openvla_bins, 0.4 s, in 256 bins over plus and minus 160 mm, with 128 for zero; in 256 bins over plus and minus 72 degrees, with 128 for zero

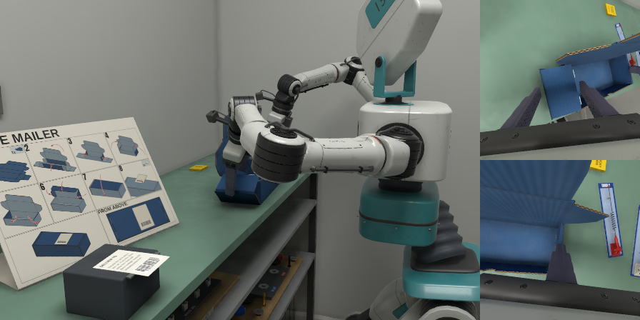R 90 -14 1545, -27 88 39, 33 -29 90, 0. L -11 54 1255, -7 68 73, 34 -67 66, 86. Base. Camera 1249, -1 -98 -20

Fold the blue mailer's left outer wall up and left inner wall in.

128 128 128 128 128 128 0 135 123 149 129 120 127 140 128 128 128
